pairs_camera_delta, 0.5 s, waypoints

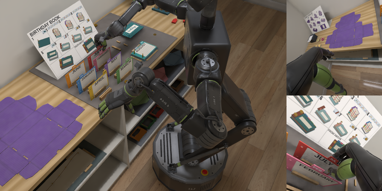R -251 -280 1770, -7 64 77, -81 -48 33, 15, tips 15 32 124, 21 62 125, 4 62 125, -12 62 122, -28 64 109. L -101 63 1169, 2 68 73, 100 0 -2, 96, tips 15 12 123, 21 -106 124, 4 -106 125, -13 -107 122, -28 -104 102. Base. Camera 1990, -2 -69 -73

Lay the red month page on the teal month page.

R: position x=+0 y=+0 z=+0 rotation rx=-0.1 ry=-0.1 rz=+0.0 grip=-15 thumb thumb_x=+0 thumb_y=+10 thumb_z=+0 index index_x=+0 index_y=-10 index_z=+0 middle middle_x=+0 middle_y=-9 middle_z=+0 ring ring_x=+0 ring_y=-10 ring_z=+0 little little_x=+0 little_y=-10 little_z=+0 | L: position x=+0 y=+0 z=+0 | base forward=+0 left=+0 turn_left=+0.0
